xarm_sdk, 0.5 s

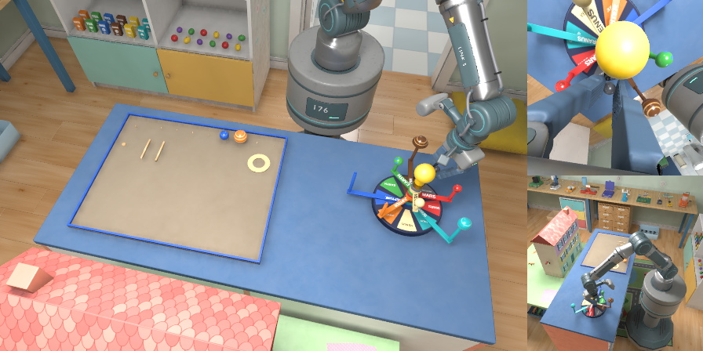R 466 319 153, -15 -11 -98, -75 -63 18, 17. Base. Camera 1154 13 1009, -54 -14 -83, -22 97 -1
arm.set_servo_cartesian([466.3, 319.2, 152.5, 169.6, 0.6, -49.9])
arm.set_gripper_position(163)
base.move(0.0, 0.0, 0.0)

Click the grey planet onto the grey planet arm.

arm.set_servo_cartesian([470.2, 315.9, 135.4, 169.6, 0.6, -49.9])
arm.set_gripper_position(69)
base.move(-0.1, 0.2, 0.0)
